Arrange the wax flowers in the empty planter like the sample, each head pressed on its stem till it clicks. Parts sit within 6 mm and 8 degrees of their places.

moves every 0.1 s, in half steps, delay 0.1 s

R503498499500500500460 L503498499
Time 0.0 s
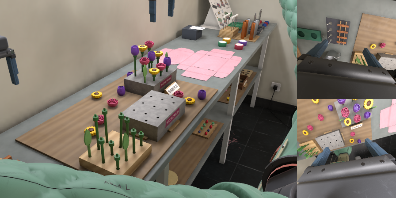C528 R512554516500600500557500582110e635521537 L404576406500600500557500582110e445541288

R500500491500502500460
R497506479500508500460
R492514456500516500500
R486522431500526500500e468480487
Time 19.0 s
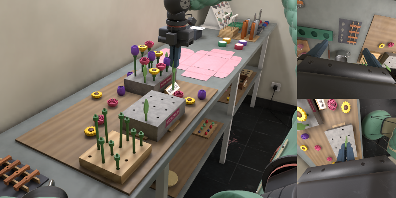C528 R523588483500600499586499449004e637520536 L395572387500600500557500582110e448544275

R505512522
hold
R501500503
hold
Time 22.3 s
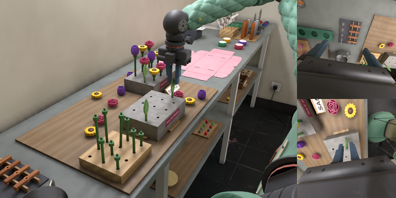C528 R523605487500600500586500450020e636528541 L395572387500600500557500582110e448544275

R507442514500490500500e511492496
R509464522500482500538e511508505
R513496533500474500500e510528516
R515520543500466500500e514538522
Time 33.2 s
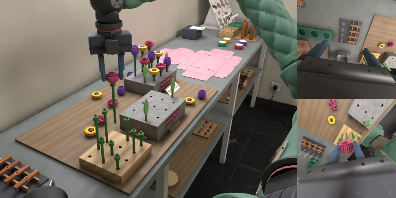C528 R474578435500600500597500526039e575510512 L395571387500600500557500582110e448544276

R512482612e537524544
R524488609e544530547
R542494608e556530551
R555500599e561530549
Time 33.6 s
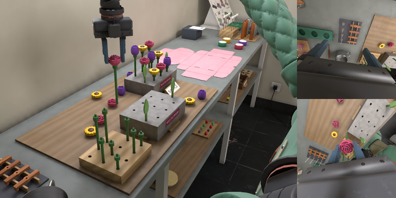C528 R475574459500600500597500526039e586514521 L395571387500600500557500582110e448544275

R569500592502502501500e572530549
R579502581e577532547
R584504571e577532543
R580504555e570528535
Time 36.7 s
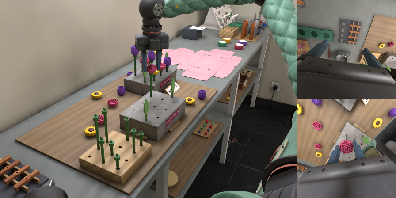C528 R503594489500600499597500526040e618531542 L395572387500600500557500582110e448544275

R504500500500500500503
R502500501500500500507
R502498501
hold
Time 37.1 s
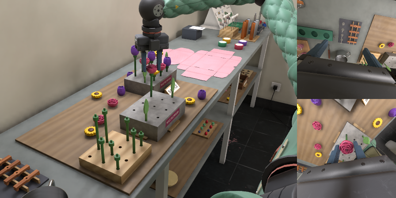C528 R503595489500600499597500526047e617531542 L395572387500600500557500582110e448544275

hold
hold
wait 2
R504484502e492492494
R502466501
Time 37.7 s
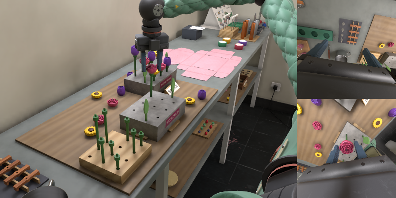C528 R503594489500600499596500526047e618531542 L395571387500600500557500582110e448544275

R497444501
R491432505
R476444513
R459468521500500500513e458488487
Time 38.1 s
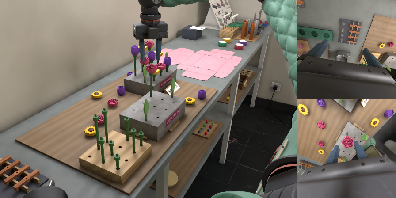C528 R501583489500600499597500526047e618528540 L395571387500600500557500582110e448544275

R437500530e437498488
R421524536e424510493
R418546539e416524496
R418556539502500501500e415530498
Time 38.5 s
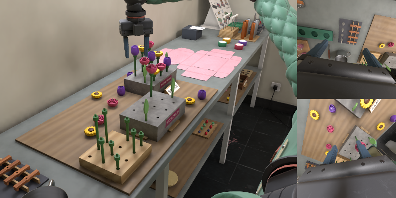C528 R487584496501600499597500526060e608526538 L395572387500600500557500582110e448544275

R423562537e418534497
R426564536e418536497
R427568534e418542495
R425572533e417546494
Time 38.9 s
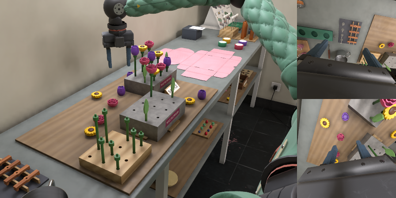C528 R470598503501600500597499526060e594532537 L395571387500600500557500582110e448544275

R426576536e418550492
R431572534501502503500e420548491
R437568530e425550489
R445562527e433546488
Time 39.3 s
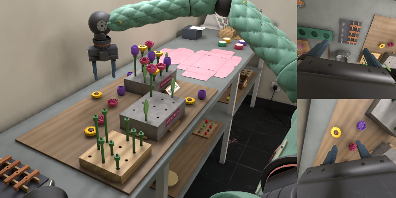C528 R453615510501600500597499525060e577542535 L394572387500600500557500582110e448544275

R458550520e441544490
R471532515e453534491
R485516508
R496506505
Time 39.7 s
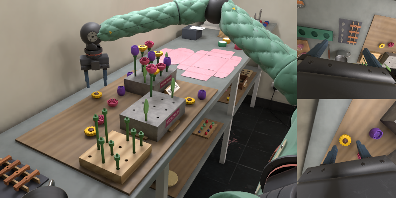C528 R445624514500600500597500525060e570547534 L395572387500600500557500582110e448544275

R501500503500500500500
R502498501
hold
hold
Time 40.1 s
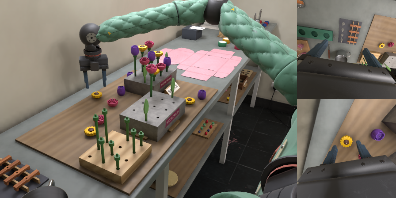C528 R445624514501600500597500525060e569547534 L395571387500600500557500582110e448544275

R503510499
R504522497
R505536498
R503542499
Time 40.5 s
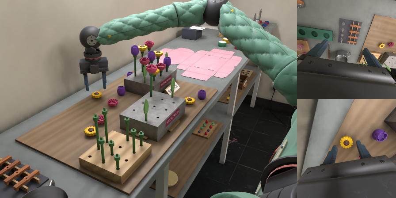C528 R445627513501600500597499525060e569548534 L395571387500600500557500582110e448544275

R503536499
R502522501
R504508502
hold
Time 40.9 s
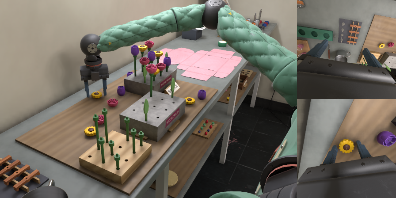C528 R445634513501600500597499525060e568552535 L395572387500600500557500582110e448544275

hold
hold
R503496499500500500476
hold
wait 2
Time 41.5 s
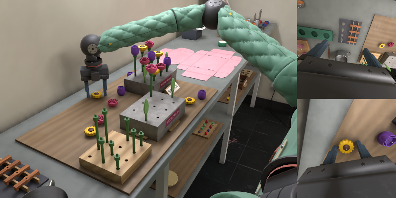C528 R445634513501600500597499525053e568552535 L395572387500600500557500582110e448544275

hold
hold
R502490501499500502493
R502476501499500502504
R507460490e490486489
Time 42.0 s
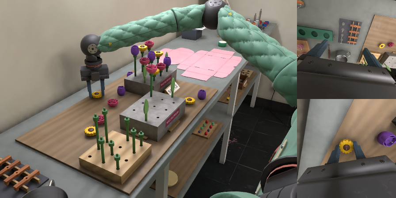C528 R445634513500600500597500525040e568552535 L395572387500600500557500582110e448544275

R512446470502502501500
R517436446502504501500
R522434426500506500500
R525438414498508499500
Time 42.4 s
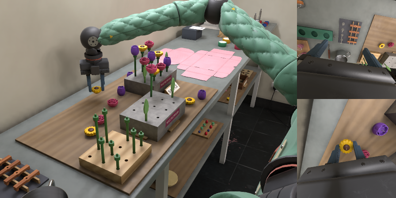C528 R447624508499600501597500524040e570545533 L395571387500600500557500582110e448544275

R527442411498508499500
R527444409500508500500e488464474
R528448407500508500500e485462471
R526446406500508500500e483464470
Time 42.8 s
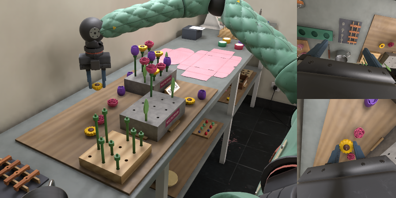C528 R452611487500600501598500518040e571534528 L395571387500600500557500582110e448544275

R526450406498508499500e483468470
R526450406498508499500e482468467
R528452407498508499500e480468466
R529452405500508500500e481468465
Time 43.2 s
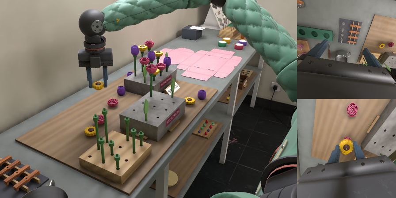C528 R457602470500600500599500513040e571527523 L395572387500600500557500582110e448544275

R528452403500508500500e479468461
R527454405500508500500e477470460
R527452405498508499500e478468458
R528456407499508502500e478470457
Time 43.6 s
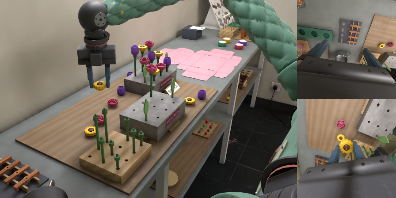C528 R462593450500600501600500507040e569518516 L395571387500600500557500582110e448544275

R527460415499508502500e479474459
R521468432500506500500e479482466
R515474450498504499500e480488473
R511486468
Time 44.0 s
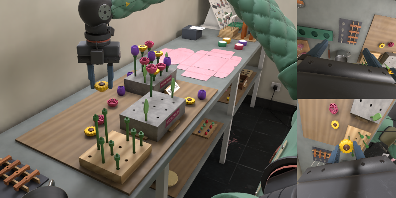C528 R467585431500600501600500501040e567510506 L395571387500600500557500582110e448544275

R508490484
R504494495500502500500
hold
hold
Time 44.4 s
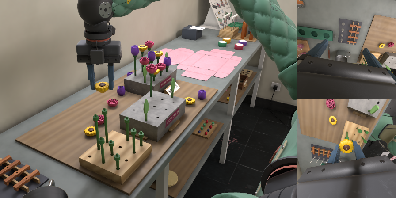C528 R468583427500600500600500500040e567509505 L395572387500600500557500582110e448544276

R505510498
R506524496
R505542494
R505550494
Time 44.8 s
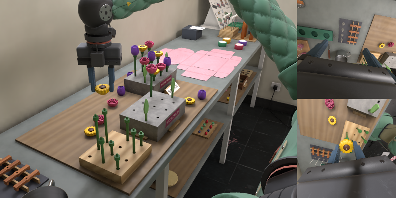C528 R469586427500600500600500500040e567510505 L395571387500600500557500582110e448544275

R504544495e475520501
R503530499e480516500
R504520500e482514500
R504516500e481516502
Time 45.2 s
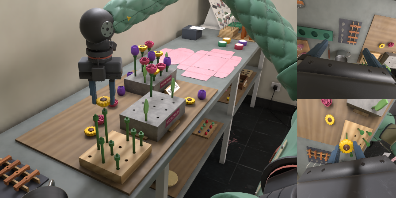C528 R469595426500600500600500500040e564512506 L395572387500600500557500582110e448544275

R503514499e482514500
R501514498e481516498
R500514500e482516500
R502516501e482516500
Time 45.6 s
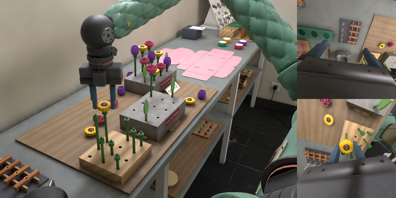C528 R469598426500600500600500500040e563513506 L395571387500600500557500582110e448544275

Re484516501
hold
hold
hold
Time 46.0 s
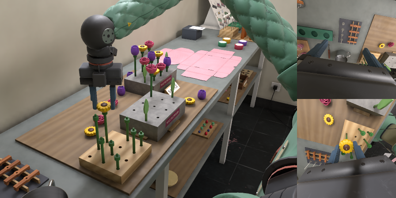C528 R469598426500600500600500500040e563513506 L395571387500600500557500582110e448544276

R504500502
R504484502
R504456502
R508432506500502500500e511484496
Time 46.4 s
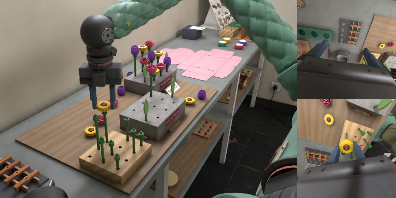C528 R469598426500600500600500500040e563513506 L394572387500600500557500582110e448544276

R521428525500508500500e528480507
R532440548499514502500e543486520
R542454575500522500500e558496536
R550464592500526500500e569498541
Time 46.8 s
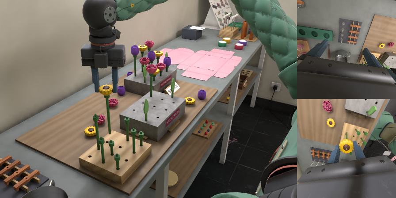C528 R472585431500600500600500495040e571509508 L395571387500600500557500582110e448544275

R552472595500528500500e571502542
R554476596500530500500e573504541
R558480598501530498500e573508541
R556484597500530500500e572512540
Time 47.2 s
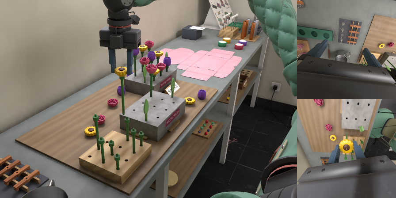C528 R483579453500600500596500472040e594508519 L395571387500600500557500582110e448544275

R551488588500528500500e563514534
R547490579500524500500e555516528
R536492564501518498500e539514521
R525494545503514499500
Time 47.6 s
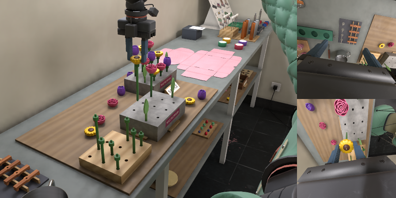C528 R493577471500600499589500455040e608510526 L395571387500600500557500582110e448544275

R517496526
R509498513500504500500
hold
hold
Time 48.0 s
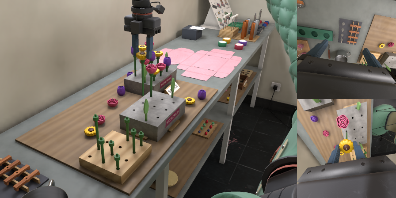C528 R495577475500600500587500450040e611511527 L395571387500600500557500582110e448544275

hold
hold
R503508499500500500509
R503520499
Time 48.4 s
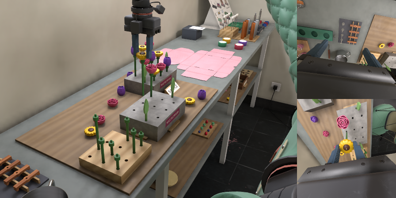C528 R495577476500600500587500450040e611511527 L395571387500600500557500582110e448544275

R502530501
R502530501
R503522499499500502509
R504516500e486506502
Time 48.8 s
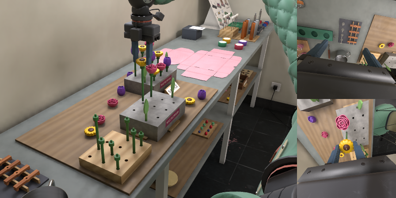C528 R495583476500600500587500450041e610513528 L395572387500600500557500582110e448544275

R504518500
R504522500
R504534500
R504538500500500500500
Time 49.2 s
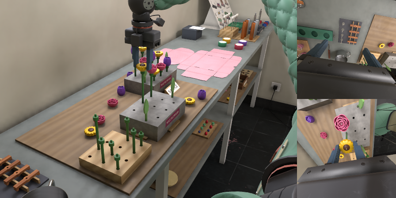C528 R495588475500600500587500450041e609514529 L395571387500600500557500582110e448544275

R502532501
R502520501
R504510500
hold
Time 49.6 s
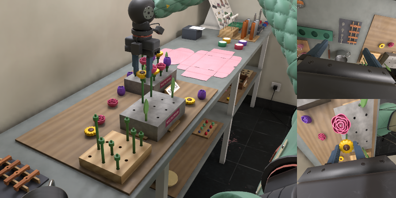C528 R495594476500600500587500450041e607516531 L395572387500600500557500582110e448544275

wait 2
R502498501500500500510
R502498501500500500503
R503498499500500500508
Re486498496
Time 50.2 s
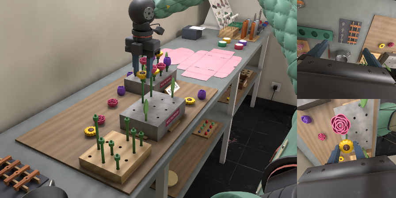C528 R495594476500600500587500450041e607516531 L395572387500600500557500582110e448544275

hold
hold
hold
R504498502
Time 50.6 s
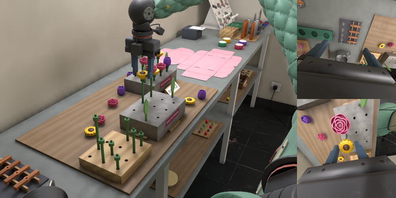C528 R495594475500600500587500450049e607515530 L395571387500600500557500582110e448544275

hold
hold
hold
R503482499
R503466499500500500503
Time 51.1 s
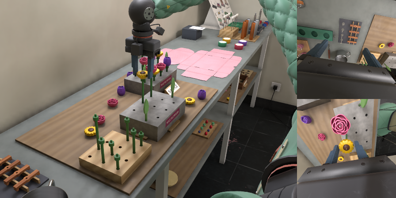C528 R495594476500600500587500450049e608515530 L395571387500600500557500582110e448544275

R502450501
R500442504500502500500
R486452516500510500500e486488487
R471466528500518500500e474490485
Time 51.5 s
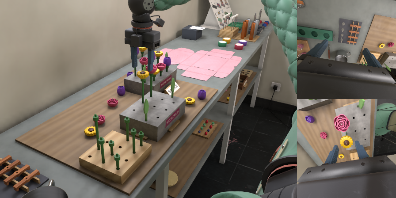C528 R495586476500600500586500449052e609514529 L395571387500600500557500582110e448544275

R454478547500528500500e462494487
R445484560500534500500e457500488
R446488567500538500500e456502490
R451492566502538501500e458504491
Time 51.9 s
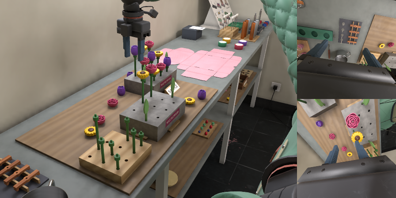C528 R486581484500600500576500435052e605511526 L395572387500600500557500582110e448544275

R457494568502538501500e459506494
R461498568502540501500e459508494
R465500570502540501500e462510496
R469502570502538501500e464526510
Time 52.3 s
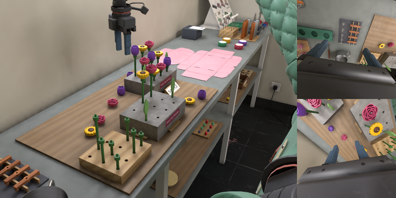C528 R476580498501600500555500416052e600511525 L395571387500600500557500582110e448544275

R477504573500538500500e467542522
R484508572499538502500e473538520
R489510575501538503500
R492510574502538501500e477532516
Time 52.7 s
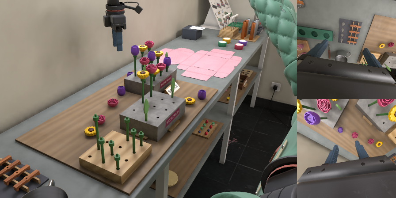C528 R470581513501600500530500405052e596516528 L395572387500600500557500582110e448544275

R497512572500538500500e479546526
R502518576500538500500e482542525
R508524581502540501500e487540523
R513526579502538501500e491548529
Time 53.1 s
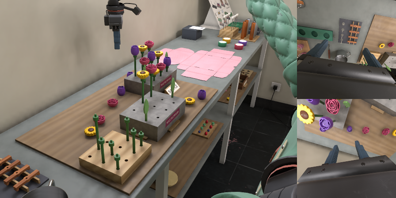C528 R468585528501600500503500400052e596522532 L395572387500600500557500582110e448544275

R519530577500538500500e495550529
R524536580500538500500
R528550582500538500500e502550529
R531560579502536501500e505562536
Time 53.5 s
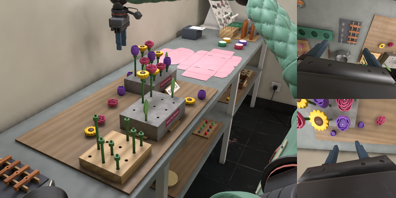C528 R471592545501600500475500403052e598530537 L395571387500600500557500582110e448544275

R531576570500532500500e504562533
R527584555500526500500
R521590536500518500500
R512584517
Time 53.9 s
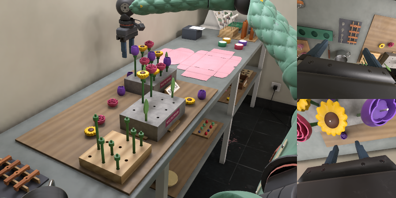C528 R476607559501600500453500412052e602540544 L395571387500600500557500582110e448544275

R506566505502502501500
R503546499e481538511
R503526499e486538511
R503512499e487534509
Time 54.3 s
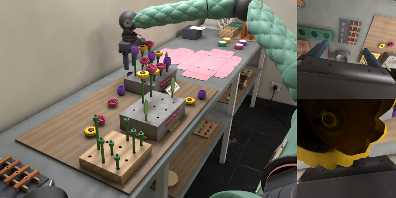C528 R478622562501600500450501413052e603547547 L395571387500600500557500582110e448544275

hold
hold
hold
hold
hold
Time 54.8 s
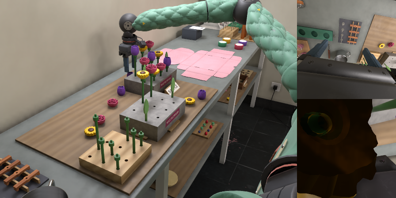C528 R478624561500600500450501413052e604550548 L395571387500600500557500582110e448544275

hold
R501498498
hold
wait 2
R503508499
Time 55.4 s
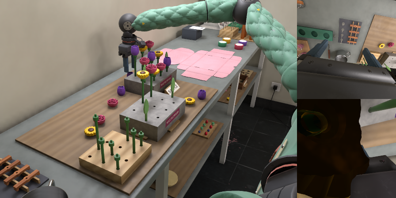C528 R478624561501600500450501413052e603550548 L395571387500600500557500582110e448544275

R501522498
R499538497
R499542497499500502500
R501536498
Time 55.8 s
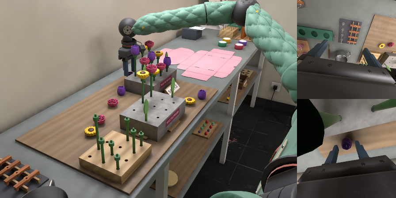C528 R477629561501600500450500413052e602552549 L395571387500600500557500582110e448544275

R502524501
hold
R503498499
hold
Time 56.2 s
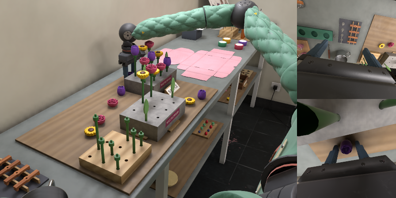C528 R477634561500600500450500413052e602555550 L395571387500600500557500582110e448544275

R503498499
R503498499500500500475
hold
hold
hold
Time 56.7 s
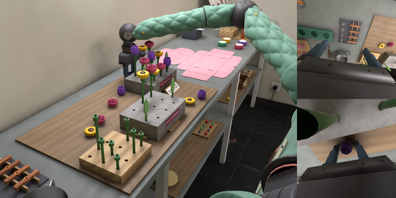C528 R477634561500600500450500413039e602555550 L395571387500600500557500582110e448544275

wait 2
R502494501500500500492
R502482501
R503464499
R503434499500500500504
